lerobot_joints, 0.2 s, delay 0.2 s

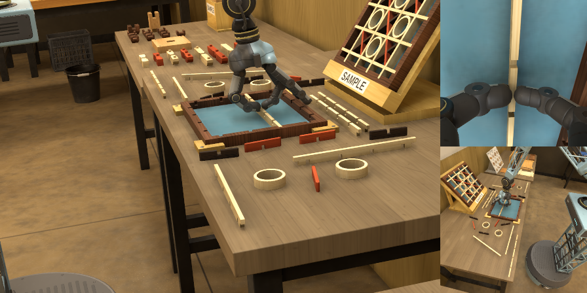R joints 19 51 0 108 3 14 -18, 679 -214 27, 12 -3 -99, 99 -8 12, 1, tips 0 -14 158, 30 110 169, 0 10 161, -30 110 169. Torso joints 637. Camera 142 -1736 508, 25 91 -34, 95 -30 -9
{"j1.pos": 19.4, "j2.pos": 51.1, "j3.pos": 0.0, "j4.pos": 107.9, "j5.pos": 3.4, "j6.pos": 14.1, "j7.pos": -17.7, "grip.pos": 1, "thumb_x.pos": 0.0, "thumb_y.pos": -14.0, "thumb_z.pos": 158.4, "index_x.pos": 30.3, "index_y.pos": 110.2, "index_z.pos": 168.6, "middle_x.pos": 0.0, "middle_y.pos": 10.5, "middle_z.pos": 160.5, "ring_x.pos": -30.3, "ring_y.pos": 110.2, "ring_z.pos": 168.6, "t1.pos": 636.6}

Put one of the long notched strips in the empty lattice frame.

{"j1.pos": 19.4, "j2.pos": 50.4, "j3.pos": -0.1, "j4.pos": 108.1, "j5.pos": 3.5, "j6.pos": 14.6, "j7.pos": -17.5, "grip.pos": 9, "thumb_x.pos": 0.0, "thumb_y.pos": -18.9, "thumb_z.pos": 158.4, "index_x.pos": 30.3, "index_y.pos": 120.5, "index_z.pos": 161.4, "middle_x.pos": 0.0, "middle_y.pos": 16.4, "middle_z.pos": 160.4, "ring_x.pos": -30.3, "ring_y.pos": 120.5, "ring_z.pos": 161.5, "t1.pos": 636.7}
